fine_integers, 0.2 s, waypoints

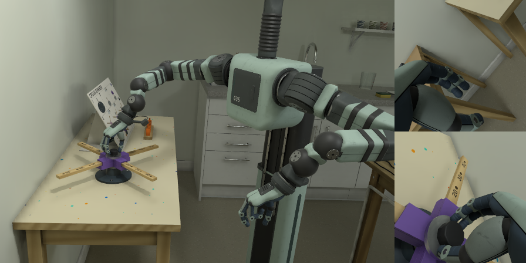R 481 -309 106, 0 0 -100, 100 8 0, 32, tips 12 15 104, 20 60 105, 5 60 105, -9 35 49. L 301 319 117, -1 1 -100, -88 48 1, 34, tips 12 -16 104, 20 -63 106, 5 -63 105, -8 -34 56. Base. Camera 878 919 620, -50 -81 -31, -86 51 7
48079,-30927,10650,21312,23036,-2,3226,1229,1543,10448,2035,6013,10537,520,6045,10487,-866,3468,4923,30107,31922,11692,16038,-26945,-198,3444,1226,-1577,10421,2019,-6286,10579,477,-6276,10549,-803,-3375,5558,0,0,0

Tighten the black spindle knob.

48157,-30925,10592,15957,27064,133,4146,1232,1162,10451,2035,6574,10554,520,6590,10489,-866,3368,5323,30147,31927,11673,16034,-26935,-211,3522,1236,-1560,10422,2016,-6290,10577,474,-6281,10545,-805,-3376,5493,-11,-4,-2
